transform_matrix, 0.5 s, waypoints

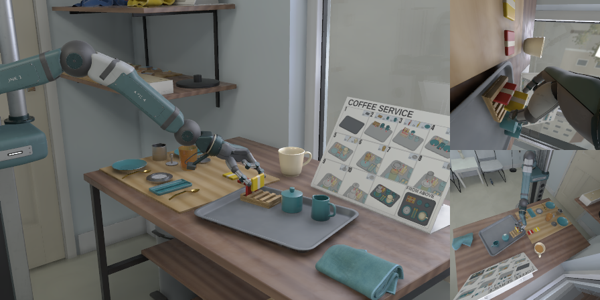R 472 686 71, 74 23 -63, -27 96 4, 33, tips 17 11 124, 15 75 125, 6 44 63. Base. Camera 1595 -168 586, -80 53 -29, 56 83 -2
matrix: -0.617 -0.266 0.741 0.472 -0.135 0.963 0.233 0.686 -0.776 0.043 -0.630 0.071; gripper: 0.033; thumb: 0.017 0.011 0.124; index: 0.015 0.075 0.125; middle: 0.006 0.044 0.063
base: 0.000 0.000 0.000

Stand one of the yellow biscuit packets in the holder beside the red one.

matrix: -0.612 -0.266 0.745 0.473 -0.136 0.963 0.232 0.685 -0.780 0.041 -0.625 0.063; gripper: 0.019; thumb: 0.017 0.023 0.123; index: 0.017 0.065 0.123; middle: 0.006 0.045 0.063
base: 0.000 0.000 0.001
